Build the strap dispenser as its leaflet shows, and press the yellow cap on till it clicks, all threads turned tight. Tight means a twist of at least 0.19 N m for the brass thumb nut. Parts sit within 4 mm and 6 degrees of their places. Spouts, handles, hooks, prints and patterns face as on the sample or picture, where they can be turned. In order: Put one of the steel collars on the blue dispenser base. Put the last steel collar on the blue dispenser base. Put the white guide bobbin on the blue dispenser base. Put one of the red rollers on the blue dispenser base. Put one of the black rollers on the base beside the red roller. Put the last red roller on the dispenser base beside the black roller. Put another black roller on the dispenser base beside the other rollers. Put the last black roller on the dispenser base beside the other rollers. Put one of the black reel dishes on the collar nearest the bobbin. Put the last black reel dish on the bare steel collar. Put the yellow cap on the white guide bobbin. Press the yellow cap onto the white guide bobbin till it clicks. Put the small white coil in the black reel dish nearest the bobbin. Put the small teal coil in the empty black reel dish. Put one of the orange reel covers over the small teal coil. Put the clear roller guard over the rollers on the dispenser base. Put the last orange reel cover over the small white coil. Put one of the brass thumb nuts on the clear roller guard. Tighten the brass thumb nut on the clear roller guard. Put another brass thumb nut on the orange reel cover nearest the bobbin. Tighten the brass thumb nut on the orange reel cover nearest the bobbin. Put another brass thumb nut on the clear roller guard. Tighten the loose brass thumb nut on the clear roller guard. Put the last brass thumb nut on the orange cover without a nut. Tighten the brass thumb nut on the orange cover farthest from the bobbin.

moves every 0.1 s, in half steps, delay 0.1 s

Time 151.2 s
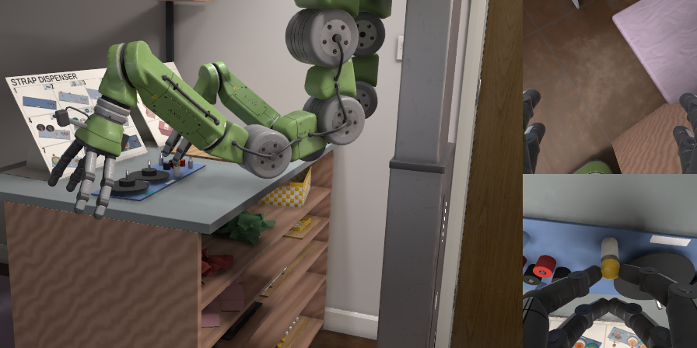C514 R436597678453588507486500401014t518486647i518516646m482504646r482493646e531581664 L416580517462591483444492582126t518574647i518426647m482426647r482574647e499566554

R503508501
R501504502
R501502502
hold
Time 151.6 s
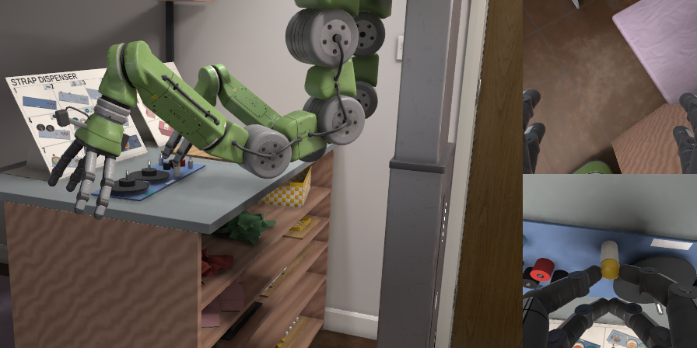C514 R436599678453588506486500401014t518486646i518516646m482504646r482493646e531582664 L416580517462591483444492582126t518574647i518426647m482426647r482574647e499566554

Rt500508497i501489496m500489495r500511495
Rt500510496i501486495m500487493r500514494
Rt500512495i501484494m500484492r500516492
Rt500513494i501482493m500482490r500518491
Rt500506498i500491497m500491496r500509496
R503500501t500499500i500499500m500500501r500500501
